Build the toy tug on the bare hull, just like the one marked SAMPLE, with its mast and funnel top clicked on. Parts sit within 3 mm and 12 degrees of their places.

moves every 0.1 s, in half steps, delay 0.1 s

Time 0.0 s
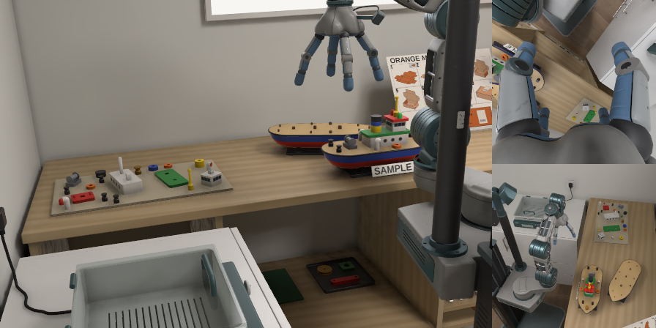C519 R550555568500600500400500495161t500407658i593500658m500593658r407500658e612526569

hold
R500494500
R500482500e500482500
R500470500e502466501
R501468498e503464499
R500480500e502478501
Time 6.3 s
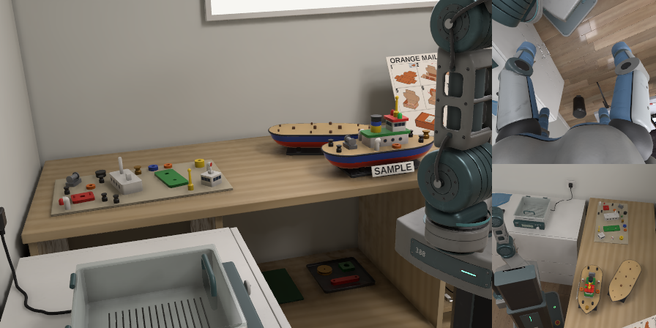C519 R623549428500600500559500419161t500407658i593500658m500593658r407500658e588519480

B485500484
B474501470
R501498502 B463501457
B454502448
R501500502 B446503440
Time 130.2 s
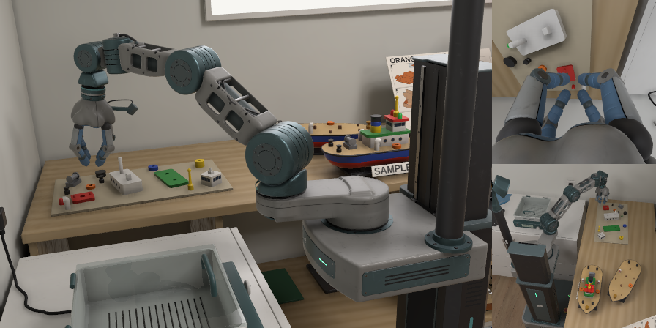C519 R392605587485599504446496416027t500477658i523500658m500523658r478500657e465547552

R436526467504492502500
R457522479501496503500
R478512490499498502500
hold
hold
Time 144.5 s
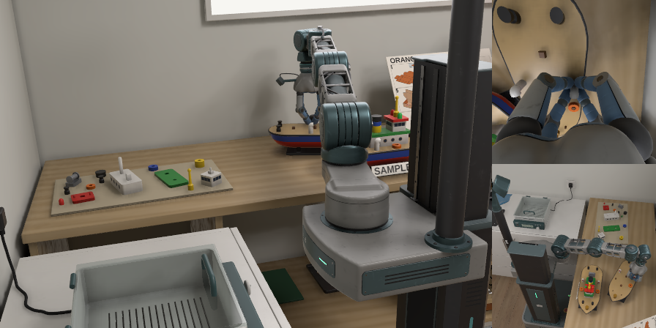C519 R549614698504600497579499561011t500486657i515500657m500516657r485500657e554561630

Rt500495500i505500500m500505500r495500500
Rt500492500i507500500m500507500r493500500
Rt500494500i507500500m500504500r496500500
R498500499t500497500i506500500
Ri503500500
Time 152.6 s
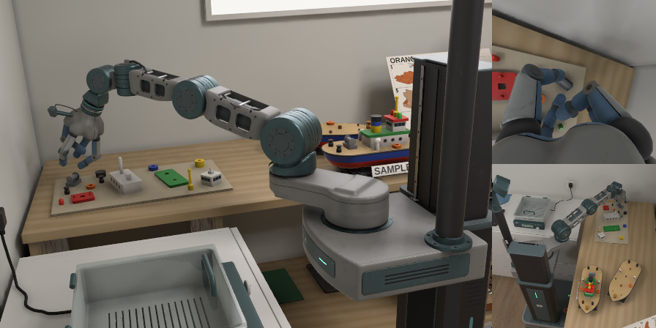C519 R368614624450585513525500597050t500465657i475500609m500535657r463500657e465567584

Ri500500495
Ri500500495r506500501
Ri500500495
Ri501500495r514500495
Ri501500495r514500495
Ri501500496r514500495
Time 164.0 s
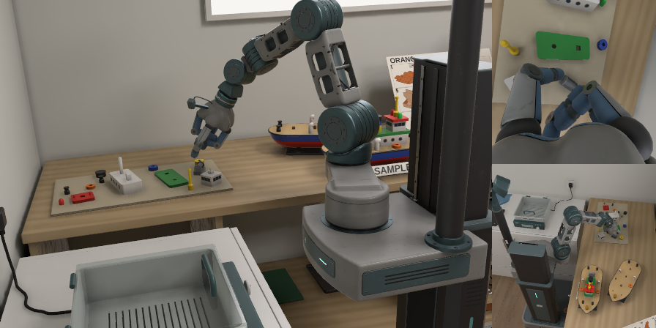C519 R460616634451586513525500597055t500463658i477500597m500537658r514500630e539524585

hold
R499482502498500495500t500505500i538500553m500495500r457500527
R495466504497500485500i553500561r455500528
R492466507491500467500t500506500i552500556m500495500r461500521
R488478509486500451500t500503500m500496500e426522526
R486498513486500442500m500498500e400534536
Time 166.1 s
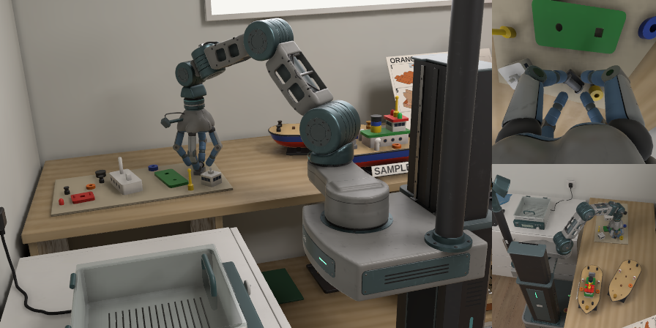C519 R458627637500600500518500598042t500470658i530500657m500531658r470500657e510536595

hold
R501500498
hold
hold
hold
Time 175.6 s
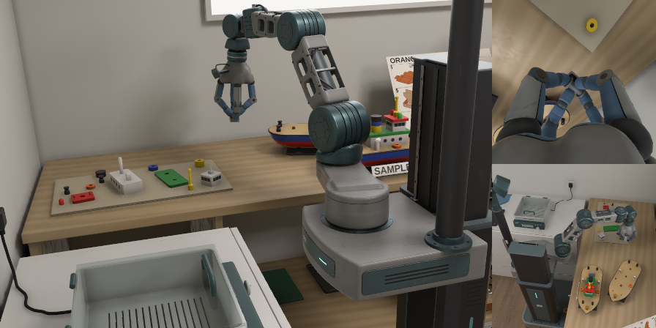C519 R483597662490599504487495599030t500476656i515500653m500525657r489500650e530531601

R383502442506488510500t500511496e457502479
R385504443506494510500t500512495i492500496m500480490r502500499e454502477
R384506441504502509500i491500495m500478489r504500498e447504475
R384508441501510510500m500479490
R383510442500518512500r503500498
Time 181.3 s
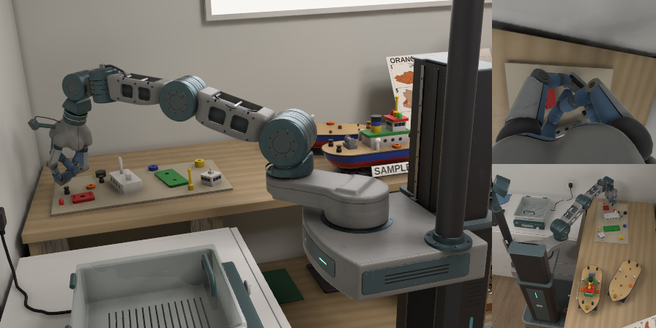C519 R368619605465592515539500592032t500474658i480500620m500525658r484500652e459564571

Rt500507497i497500491m500495499r513500492
Rt500513496i498500493m500495499
Rt500517495i499500494m500492498r511500493
Rt500516496i500500494m500488496
Rt500516495i500500494m500486494
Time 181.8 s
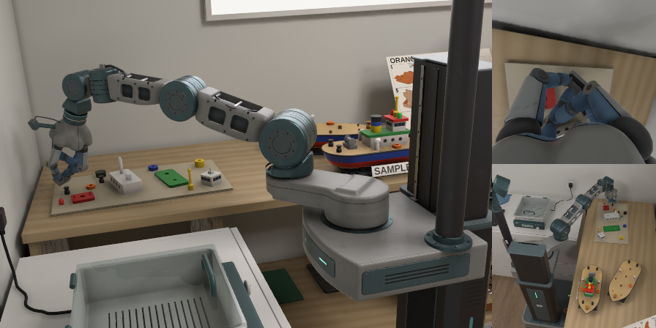C519 R368619605465592515539500592031t500478658i476500607m500528660r491500649e459564571

Ri500500495m500486495
Rt500512494i500500495
hold
hold
Rt500492500i501500497m500490496r511500492
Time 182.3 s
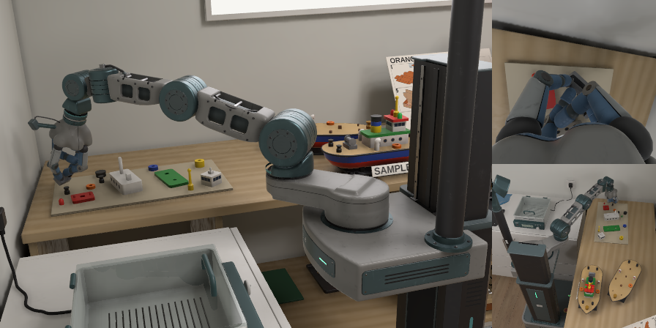C519 R368619605465592515539500592031t500480658i476500601m500530661r492500648e459564571

Rt500488500
Rt500488500r509500494
Rt500492500r504500497
Rt500501500m500495498
Rt500508500m500496498
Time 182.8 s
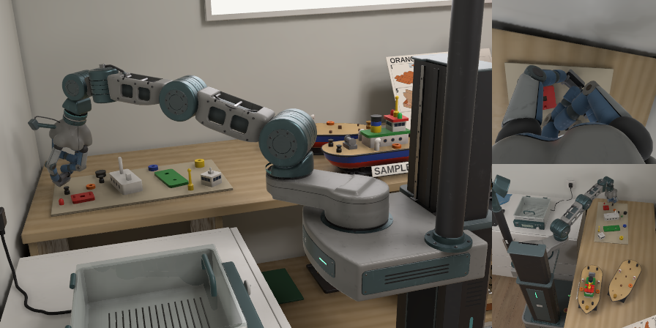C519 R368619605465592515539500592036t500467658i477500598m500521657r503500641e459564571

Rt500510500i500500501
Rt500508499
hold
hold
hold
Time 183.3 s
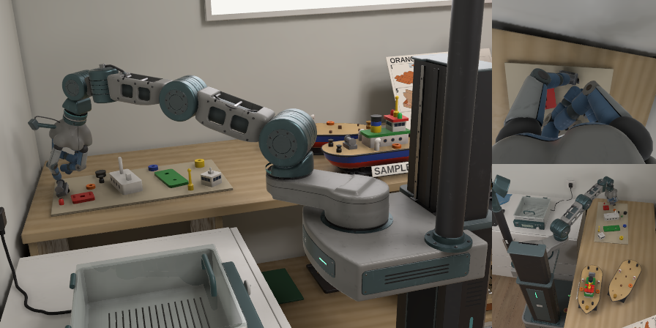C519 R368619605465592515539500592022t500477657i477500598m500518656r504500640e459564571

hold
Rm500501500r508500495
Rm500503501r510500490
Rm500504502r510500490
Rr508500491
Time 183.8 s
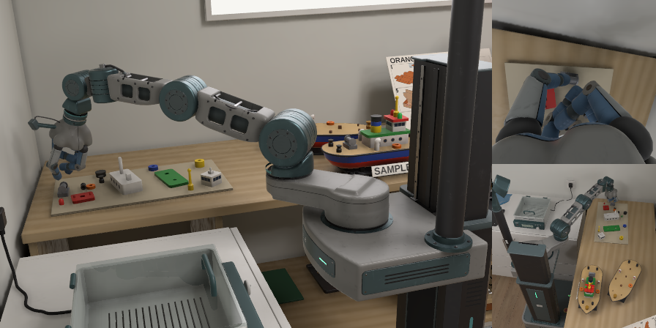C519 R369619605465592515539500592022t500478657i477500598m500519656r509500636e459564571

Rr506500494
hold
hold
Ri499500501
hold
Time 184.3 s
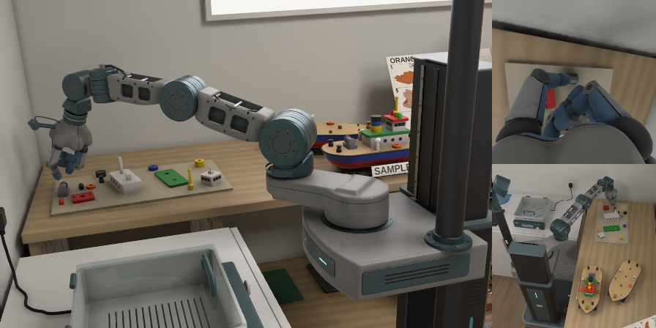C519 R369619605465592515539500592025t500478657i477500597m500522658r514500630e459564571

hold
R500512500
R500526500499500497500
R502532501
R500530500
R502528501
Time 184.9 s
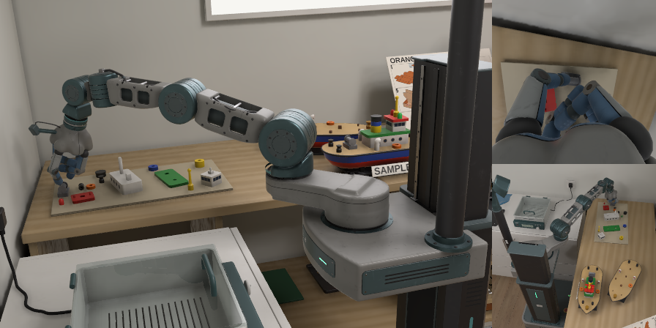C519 R369624605466593515539500592025t500478657i477500597m500522658r514500630e459566571

R501532503t500500501
R501540503
R505546507t500498502
Rt500497502
R500516509
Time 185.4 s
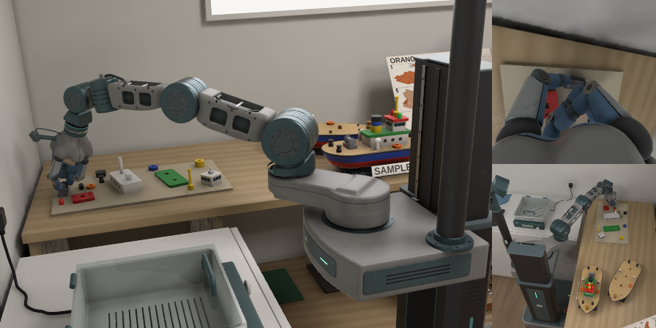C519 R369629604465593514539501592026t500478657i477500597m500523658r514500630e459566571

hold
Re499508502
R496500498
R499500497
hold
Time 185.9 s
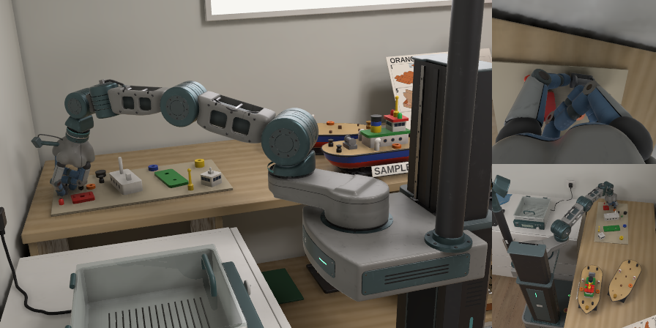C519 R369631606466593515539500592025t500478657i477500597m500522658r514500630e459568572

hold
hold
hold
hold
hold
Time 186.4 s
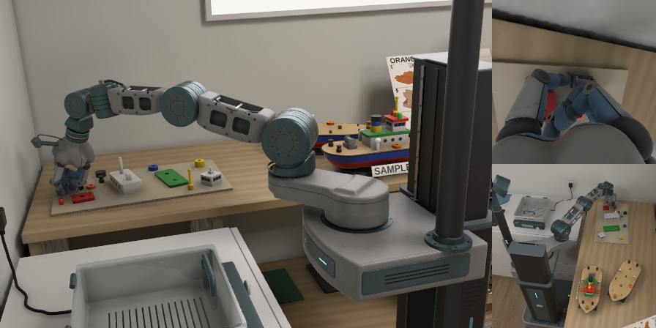C519 R369631606466593515539500592025t500478657i477500597m500522658r514500630e459568572

hold
hold
hold
Rt500502501
Rt500504501m500497500
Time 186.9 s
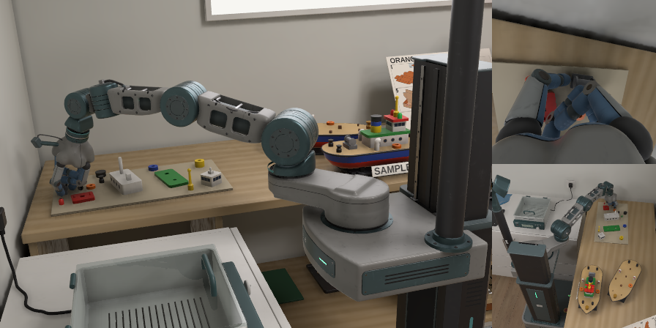C519 R369631605466593515539500592025t500478657i477500597m500522658r514500630e459568572

hold
Rt500504501
Rt500504501
R500502504
Rt500504500
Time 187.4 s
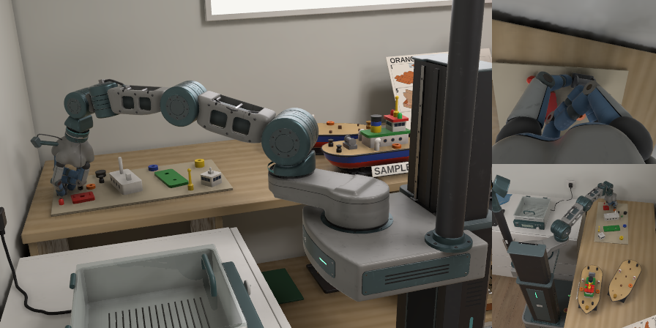C519 R369630605466593514539500592019t500482660i477500597m500519658r514500630e459568572

Rt500505500
R503504504t500506499
Rt500508497
Rt500511495
Rt500509495
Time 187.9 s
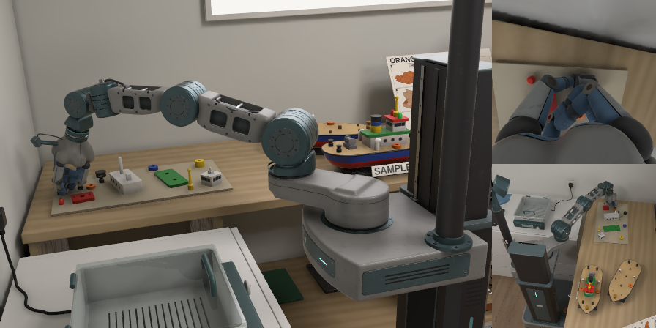C519 R369630605466593514539500592012t500488660i477500597m500519658r514500630e459568572

hold
R497500496t500498500
Rt500495502
R498496499m500499500
R502488501
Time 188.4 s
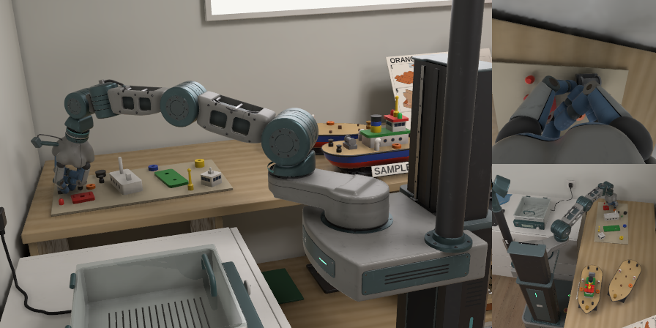C519 R369631605466593515539500592007t500494656i477500597m500519658r514500630e459568572

R507478499
R517470498t500499501
R529464498
R543464496
R554464493
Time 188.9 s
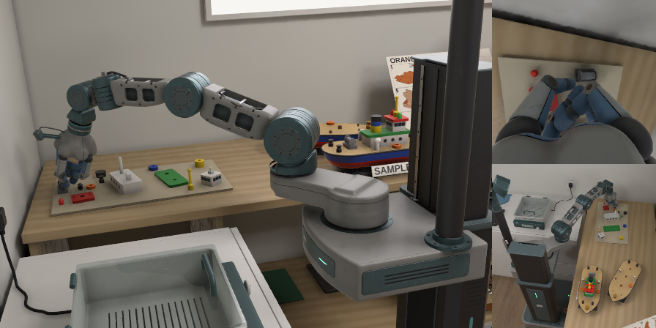C519 R372625605466593515539500592009t500491658i477500597m500518657r514500630e463561572

R564466492
R571470491499498497500
R577474492
R578480491500498500500
R578486491500498500500e575456505
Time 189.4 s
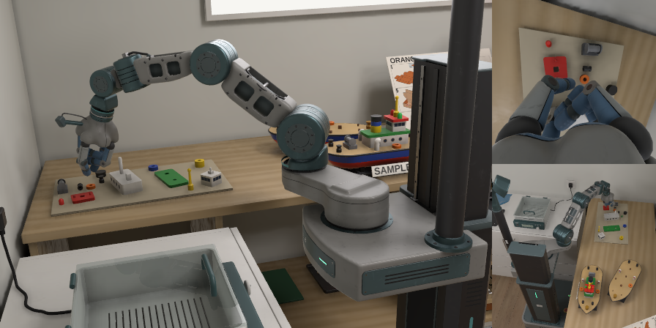C519 R389616603466593515539500592009t500490658i477500597m500518657r514500630e480543574

R578492491
R579498493
R578504491
R578512491
R575520493
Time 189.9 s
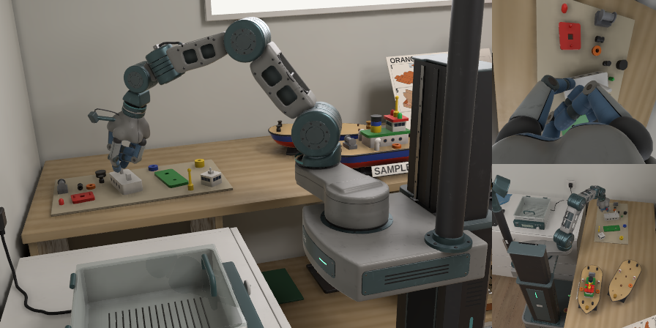C519 R410615601465592515538499593009t500490658i477500597m500518657r514500630e500532574

R570528493
R561536493
R550542493
R534542496498502499500
R523538496
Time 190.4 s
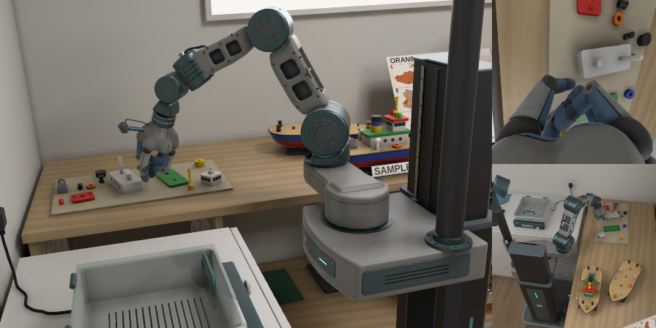C519 R429624599465593515538499592009t500490658i477500597m500518657r514500630e512527574

R513532498
R505524498
R500514500
R500506500
R500502500
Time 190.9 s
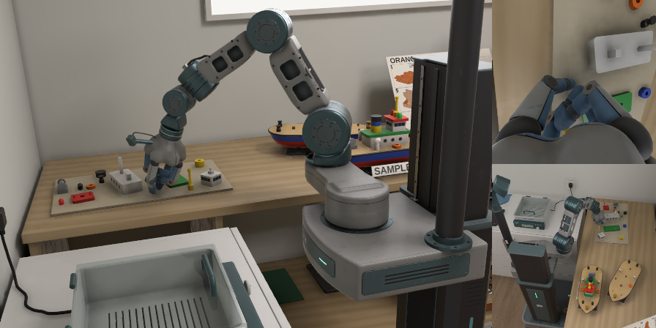C519 R431630599466593515539500592009t500490658i477500597m500518657r514500630e511528575

hold
Rt500500499
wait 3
R500502500m500499500
hold
hold
Rt500496500m500503500
Rm500503500
hold
Rt500496500m500503500
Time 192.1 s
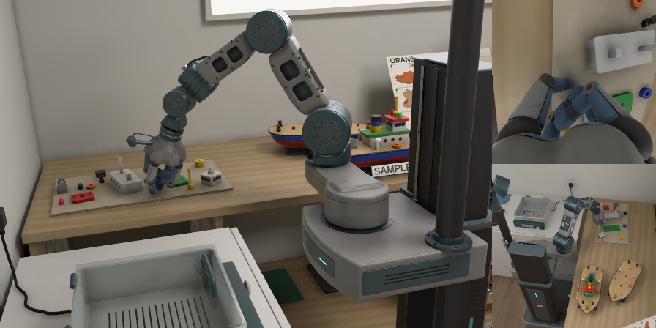C519 R431631599466593515539500592011t500488657i477500597m500518657r514500630e510528575

hold
Rt500496500m500503500
Rt500496499
Rm500503500
Rt500496499
Rt500494501m500503500
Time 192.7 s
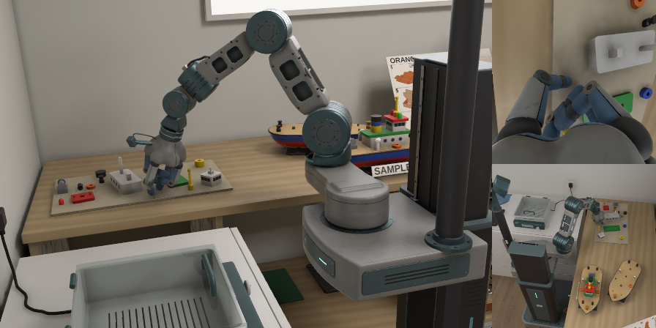C519 R431631599466593514539500592020t500482656i477500597m500521656r514500630e510528575

Rt500493502m500504500
Rt500494502m500505501
R500496500t500495502m500503501
R501478498t500494502
R504460497t500497501
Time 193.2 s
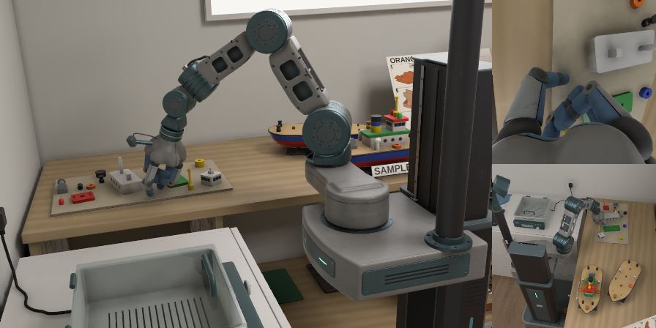C519 R431631599466593514539500592033t500474657i477500597m500526657r514500630e511528575

R505450498t500500499e530490496
R505454498t500502499e527492497
R503470499e514496499
hold
Rt500501500
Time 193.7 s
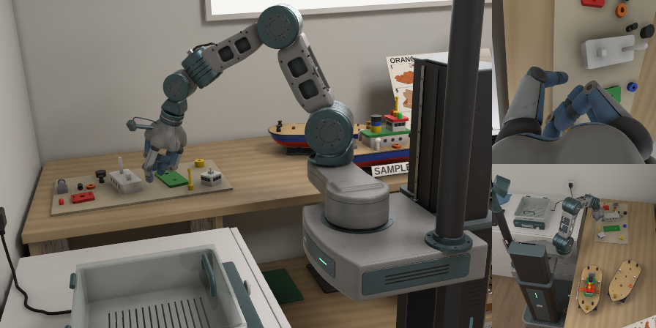C519 R432620598466593515539500592035t500473657i477500597m500526657r514500630e517526574

hold
R497498501
R486490504
R471482507500498500500
R450478511501492503500
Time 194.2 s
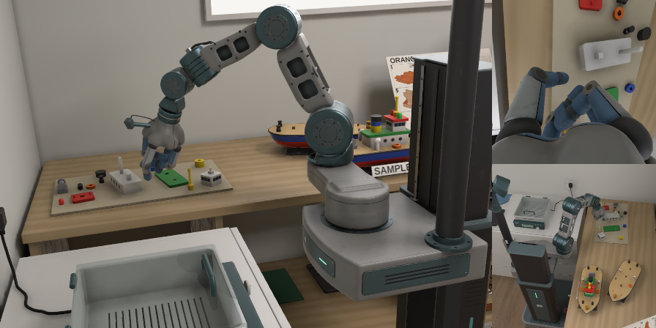C519 R430619599466593514539500592034t500474657i477500597m500526657r514500630e516526574

R431476517500484504500
R410478521501478507500
R397484525501476510500
R390490526502474513500
R389496528501474514500
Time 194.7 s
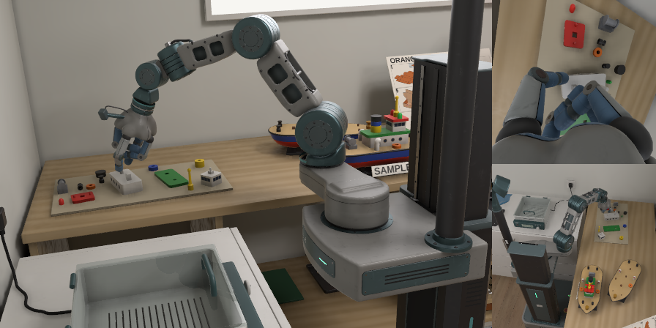C519 R408613604459591508522501598034t500474657i477500597m500526657r514500630e503531578

R389504528501476514500
R391510527503476515500
R405516523502480513500e433572527
R421520518503486511500e440572522
R442522514
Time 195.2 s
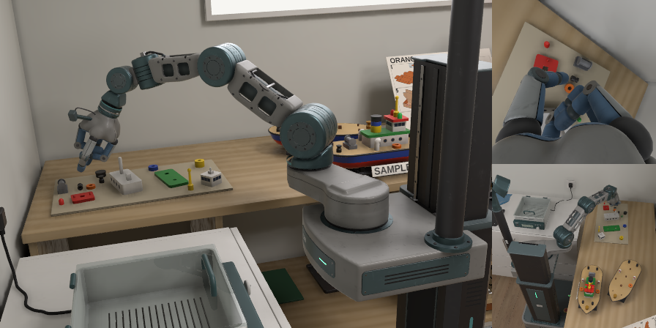C519 R380615610449586500501501600034t500474657i477500597m500526657r514500630e482548585

R461520508
R482512504501498503500
R495504502
hold
hold
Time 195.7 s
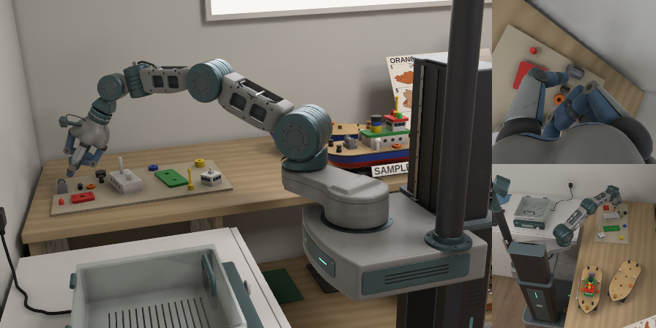C519 R373619612447585499498500600034t500474657i477500597m500526657r514500630e474557587

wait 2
Rt500496499m500503499
hold
Rt500495500
Rt500493501m500504501
Rt500493501m500505501
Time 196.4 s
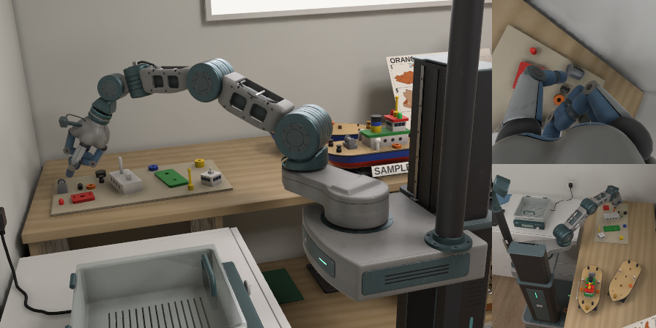C519 R373619612447585499498500600042t500468657i477500597m500529656r514500630e474557587

Rm500505501
Rm500504500
Rm500504500
hold
hold
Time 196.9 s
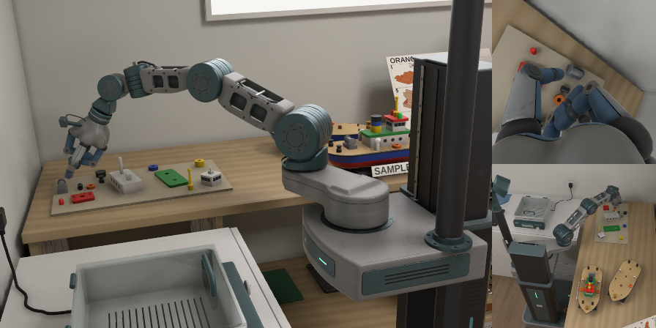C519 R373619612447585499498500600053t500463658i477500597m500535657r514500630e474557587

hold
Re493486492
R499500502e488476484
R498500499e488478484
Re489484483
Re489488483
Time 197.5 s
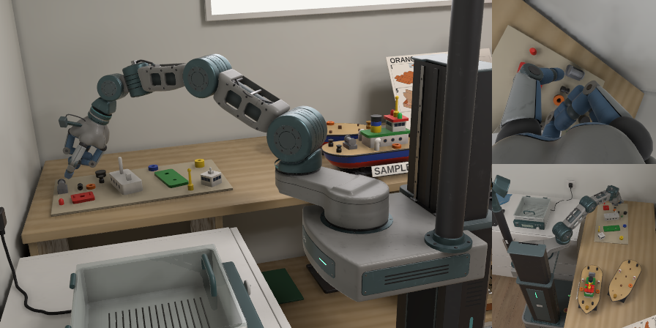C519 R373619612447585499498500600055t500463658i477500597m500536657r514500630e473554584

Re489492483
Re489496483
R493502501
R475510500500498500500
R463516500500496500500
